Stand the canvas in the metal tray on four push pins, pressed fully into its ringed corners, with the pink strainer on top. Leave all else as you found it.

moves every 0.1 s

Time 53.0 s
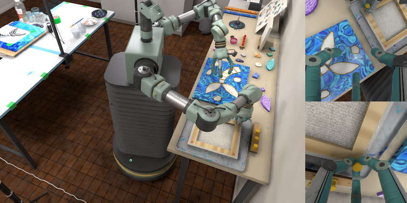C547 R620762454505599509549490587006t500492645i510506645m489507645e557702410 L599725512515588456462464415070t500543647i537478647m463478647e586674608

R499512500
R499513500
hold
hold
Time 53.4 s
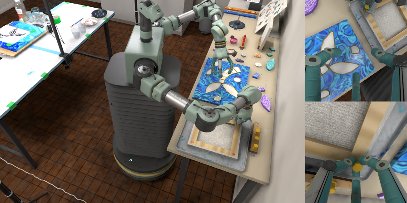C547 R620763454505599509549490586006t500492645i510506645m489507645e557703410 L599725512515588456463464415070t500543647i537478647m463478647e587674608

R499508500
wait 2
R499503500
R499499500t500517490i478487484m522487485
R499498500t500506497i492495496m508495496
Rt500499500i501500500m499500500
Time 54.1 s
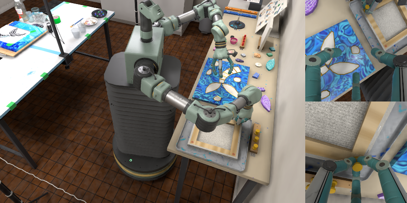C547 R620763454504600509549490586006t500491645i510506646m488507645e558703410 L600725512515589456463464415070t500543647i537478647m463478647e587674608

Rt500498500i501501500m498501500
Rt500497500i502502500m497502500
Rt500496499i503502499m497502499
Rt500489500i508505500m492505500
